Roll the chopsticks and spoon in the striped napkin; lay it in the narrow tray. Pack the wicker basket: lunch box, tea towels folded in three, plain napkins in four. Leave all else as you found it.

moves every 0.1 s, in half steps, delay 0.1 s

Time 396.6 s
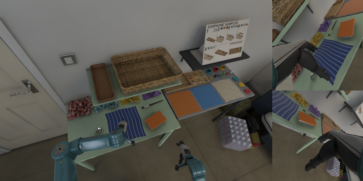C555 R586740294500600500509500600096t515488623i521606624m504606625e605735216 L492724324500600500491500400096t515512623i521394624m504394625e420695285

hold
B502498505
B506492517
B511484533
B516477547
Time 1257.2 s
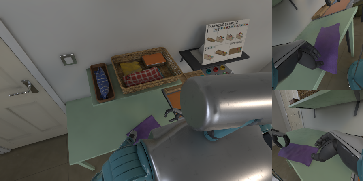C555 R578748359434565464438480576030t515524624i521570625m504569625e658665336 L513767323516599500484503401016t515469624i521438625m504438625e469682248

L494492494493474474500m500499500
L494494494493474476500t500501500m500499500
L494496492493474476500i500499500
L496496490491474476500t500502500i500499500m500499500
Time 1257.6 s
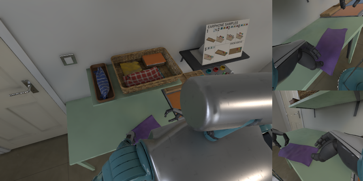C555 R578748359434565464438480576030t515524624i521570625m504569625e658665336 L513766322534594500503499400018t515470624i521437625m504436625e469681244

L494496488491474476500m500499500
L494496488493474476500i500499500m500498500
L494496488493472476500i500499500
L494496486493474476500t500501500i500498500
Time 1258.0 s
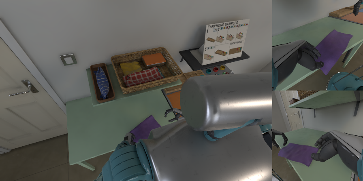C555 R578748359434565464438480576030t515524624i521570625m504569625e658665336 L512764320550587503522491403021t515471624i521435625m504435625e469680241

L496496486493474476500m500499500
L494498486491474476500t500502500m500499500
L496498486491474476500i500499500
L496500484493474476500t500502500i500499500m500499500
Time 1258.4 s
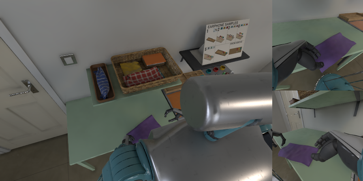C555 R578748359434565464438480576030t515524624i521570625m504569625e658665336 L511763317563577509537480409024t515472624i521434625m504434625e469679237

L496500484493474476500m500499500
L496500484493474476500i500499500m500498500
L498500486493474476500i500499500
L498500484491474476500t501502500i500498500
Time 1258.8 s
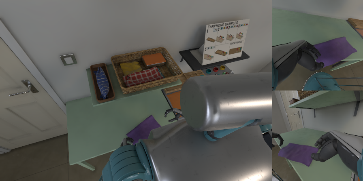C555 R578748359434565464438480576030t515524624i521570625m504569625e658665336 L511763314573565519549468419026t515474624i521433625m504432625e469678234

L498500486491474476500
L498502486493474476500m500499500
L500504486493474476500i500499500
L500504486493474476500t500501500i500499500m500498500
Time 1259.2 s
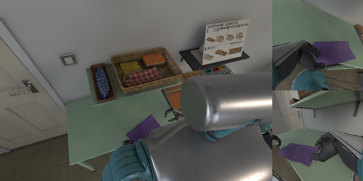C555 R578748359434565464438480576030t515524624i521570625m504569625e658665336 L511763311579553530557454432030t515476624i521431625m504431625e470677231

L502502486493474476500i500499500
L502504486493474476500t500502500i500498500m500498500
L502506486491474474500
L500506486491476474500t500502500i500498500m500498500
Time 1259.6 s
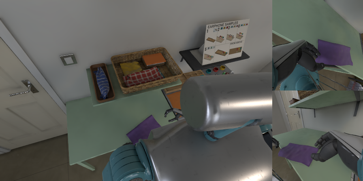C555 R578748359434565464438480576030t515524624i521570625m504569625e658665336 L511763309580541543559440446033t515477624i521429625m504429625e470676230

L500506484493476476500
L502508484493476476500t500502500i500499500
L504508484493476474500i500499500
L504508486493474474500t500502500i500498500m500499500
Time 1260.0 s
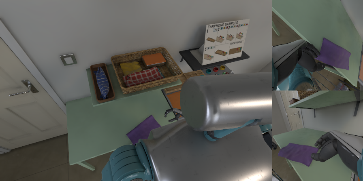C555 R578747359434565464438480576030t515524624i521570625m504569625e658665336 L511764306578528556555427460036t515478624i521428625m504427626e469676231

L504510486493474474500
L504510488493476476500t500502501m500498500
L502510488491476476500i500499500
L504508488491476474500t500502500i500499500m500498500
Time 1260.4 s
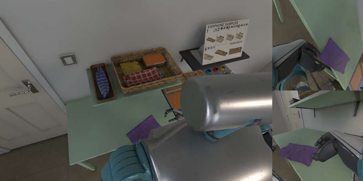C555 R578748359434565464438480576030t515524624i521570625m504569625e658665336 L511765304570518569547416474040t515481624i521426625m504426626e469677233

L506510490493476474500i500499500
L504510492493474476500t500502500i500498500m500498500
L504510492493474476500t500501500
L504512492493476476500t500501500
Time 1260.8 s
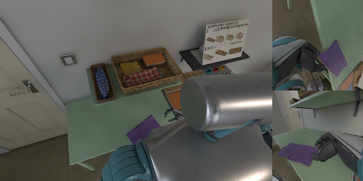C555 R578748359434565464438480576030t515524624i521570625m504569625e658665336 L512767302559509580534407486044t515483624i521424625m504424626e470678234

L504512496493478478500
L504514498496480480500t500501500i500499500
L506518498498480480500
L506520500498480482500i500499500m500499500
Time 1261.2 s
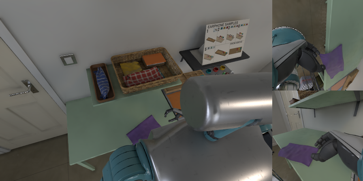C555 R578748359434565464438480576030t515524624i521570625m504569625e658665336 L512770302546504589520402494045t515483624i521423625m504423626e473680236

L506520498496480482500
L506522500496480480500t500501500i500499500m500499500
L508524500496480480500
L508522500496480484500
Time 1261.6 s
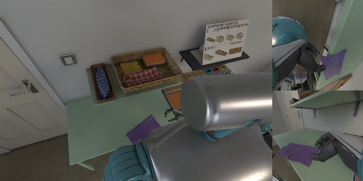C555 R578748359434565464438480576030t515524624i521570625m504569625e658665336 L513774302533500595506400498047t515484624i521422625m504422626e478683239

L504514500498488490500
L502506500
hold
hold
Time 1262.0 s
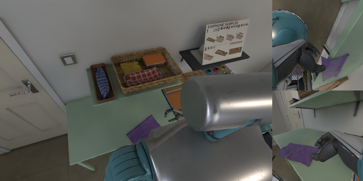C555 R578748359434565464438480576030t515524624i521570625m504569625e658665336 L513776302526500597500400500047t515484624i521422625m504422626e482685242

L500506500498500498500t500502500i500499500m500498500
L500510502i500498500
L502510506500500496500
L502510508500500496500t501502500i500498500m501498500
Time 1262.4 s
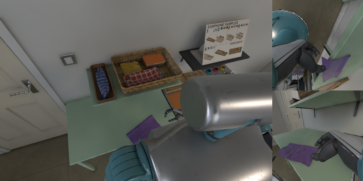C555 R578748359434565464438480576030t515524624i521570625m504569625e658665336 L514778302526500597498400501050t515486624i521421625m504421626e483686243

L502508508498500496500i500498500
L502504508498500496500
L502502512t500501500
L502502516
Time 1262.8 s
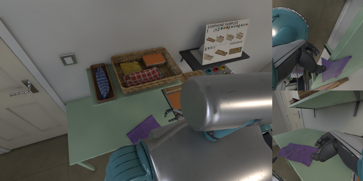C555 R578748359434565464438480576030t515524624i521570625m504569625e658665336 L514779304526500597495400501053t515487624i521419625m505419626e484687246

L504502520
L503500522
L503500526
L503500526
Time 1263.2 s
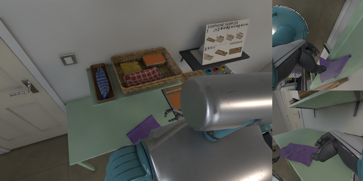C555 R578748359434565464438480576030t515524624i521570625m504569625e658665336 L515779308526500597495400501054t515487624i521419625m505419626e485687248

L503500522
L502500516t500499500m500501500
L502500512t500495500i500503500m500502500
L502498508t500498500i500502500m500503500
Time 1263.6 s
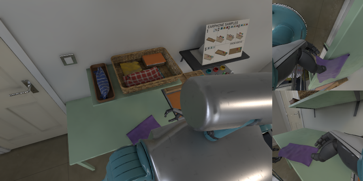C555 R578748359434565464438480576030t515524624i521570625m504569625e658665336 L515779312526500597495400501053t515487624i521419625m505419626e485688250

L502492506t500497500i500503500
L500488504t500492499i500506500m500504499
L500488504t500499500i500501500m500501500
L500488502t500494499i500504499m500503499
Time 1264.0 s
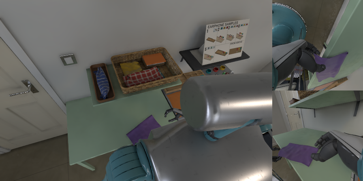C555 R578748359434565464438480576030t515524624i521570625m504569625e658665336 L516778314526500597495400501042t515481624i521424625m505423625e484687249

L500490500t500501500i500501500m500502500
L500492500t500497500i500503500m500501500
L502492500t500491499i500506500m500503500
L500494500t500498500i500503500m500504500
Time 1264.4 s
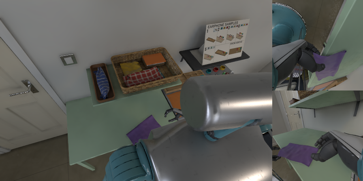C555 R578748359434565464438480576030t515524624i521570625m504569625e658665336 L516776314526500597495400501039t515479624i521426625m505425625e482686247

L500494500t500498500i500502500m500502500
L500494500t500493499i500505499m500503499
L500494500t500502500i500499500m499500500
L500494502t500497500i500503500m500502500
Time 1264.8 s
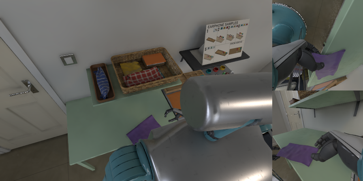C555 R578748359434565464438480576030t515524624i521570625m504569625e658665336 L516774314526500597495400502027t515472623i521432625m505429625e481686245

L500494500t500502501i500499501m500501501
L502496500m500500501
Lt500492498i500505499m500503499
Lt500500501i500502500m500502500
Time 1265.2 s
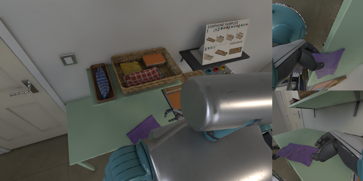C555 R578748359434565464438480576030t515524624i521570625m504569625e658665336 L516773314526500597495400501029t515474624i521431625m504429626e481685244

Lt500497500i500502500
Lt501493498i500505499m500503499
Lt500503500i500499500m500501500
hold
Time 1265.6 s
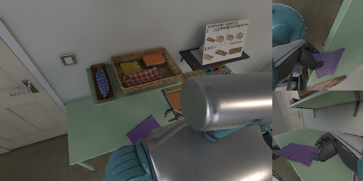C555 R578748359434565464438480576030t515524624i521570625m504569625e658665336 L516773314526500597495400501018t516467623i521436625m504433625e481685244

Lm500500501
hold
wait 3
Lt500498500i500502500m500502500
L500502500t500496500
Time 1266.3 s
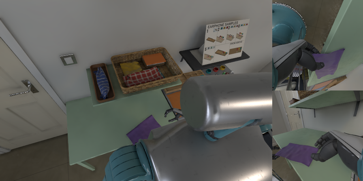C555 R578748359434565464438480576030t515524624i521570625m504569625e658665336 L516773314526500597495400501026t515474624i521433625m504433625e481685244

L500504500t500498500i500501500m500502500
L500504500t500496500i500504500m500505500
Lt500496500
L500504500i500504500m500506500
